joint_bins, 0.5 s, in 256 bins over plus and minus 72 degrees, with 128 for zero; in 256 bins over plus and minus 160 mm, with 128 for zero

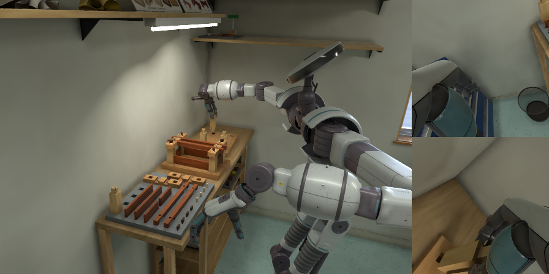R joints 83 85 -74 63 53 -94 76, 426 -986 189, -30 9 -95, -24 -97 -1, 33, tips 21 31 153, 29 84 155, 6 84 154. L joints 104 104 -88 131 72 -58 32, 479 496 265, 0 0 -100, -100 0 0, 119, tips 22 14 152, 30 -130 154, 6 -130 154. Torso joints 528. Base. Camera 551 1304 920, -3 -93 -37, -100 2 2

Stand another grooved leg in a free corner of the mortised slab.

129 125 125 122 129 130 128 38 128 128 128 128 128 128 128 128 128 128 128 128 128 128 128 128 255 128 128 128 128 128 128 128 128 128 128 128 128 128
